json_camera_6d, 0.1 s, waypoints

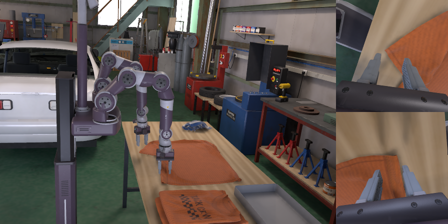R -18 322 1700, -2 96 27, -100 -2 -4, 44. L -172 207 2063, -4 96 29, 88 -11 47, 46. Base. Camera 1654, 7 -96 -27
{"right": {"position": [-0.018, 0.322, 1.700], "rotation": [0.031, 0.275, -0.961, -0.999, -0.016, -0.036], "gripper": 0.044}, "left": {"position": [-0.172, 0.207, 2.063], "rotation": [-0.478, -0.275, 0.834, 0.877, -0.109, 0.467], "gripper": 0.046}, "base": [0.000, 0.000, 0.000]}

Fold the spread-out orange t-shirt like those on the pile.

{"right": {"position": [-0.019, 0.344, 1.705], "rotation": [0.028, 0.276, -0.961, -0.999, -0.013, -0.033], "gripper": 0.044}, "left": {"position": [-0.173, 0.229, 2.070], "rotation": [-0.479, -0.269, 0.836, 0.877, -0.115, 0.466], "gripper": 0.046}, "base": [0.000, 0.000, 0.000]}
